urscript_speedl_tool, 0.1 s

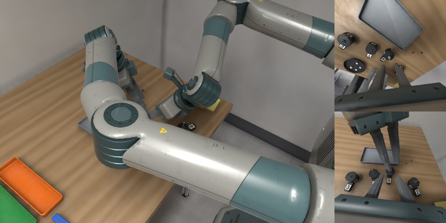R -9 638 603, -50 77 41, 64 0 77, 47. L -53 628 640, 40 91 8, -19 0 98, 33. Camera 726, 4 72 69, 100 -6 0

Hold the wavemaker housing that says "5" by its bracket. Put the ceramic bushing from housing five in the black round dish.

speedl(in_tool([-0.009, -0.005, 0.026, 0.00, 0.00, 0.00]), a=5) # right
rq_move(166) # right
speedl(in_tool([0.008, 0.002, 0.012, -0.02, 0.00, -0.04]), a=5) # left
rq_move(197) # left
